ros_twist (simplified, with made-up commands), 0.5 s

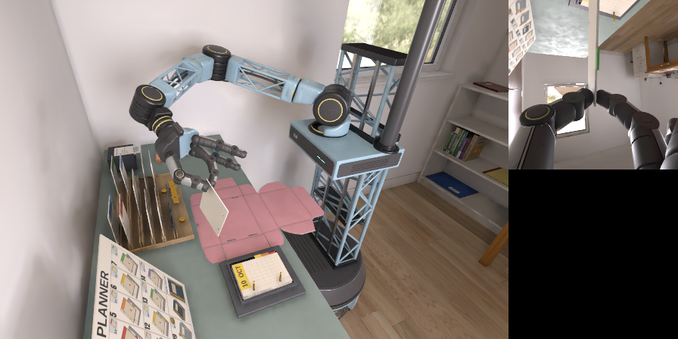R 630 296 305, -38 79 -48, -92 -39 9, 0, tips 0 -11 176, 30 115 165, 0 10 178, -30 118 162. Base. Camera 728 865 717, -31 -78 -55, -94 35 3

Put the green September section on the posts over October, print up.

twist: {linear: {x: -0.063, y: 0.174, z: -0.018}, angular: {x: 0.36, y: 0.06, z: 0.10}}
gripper: {position: 0.000}
thumb: {thumb_x: 0.000, thumb_y: 0.000, thumb_z: 0.000}
index: {index_x: 0.000, index_y: 0.002, index_z: 0.000}
middle: {middle_x: 0.000, middle_y: 0.000, middle_z: 0.000}
ring: {ring_x: 0.000, ring_y: 0.004, ring_z: -0.003}
cmd_vel: {linear: {x: 0.000, y: 0.000}, angular: {z: 0.000}}
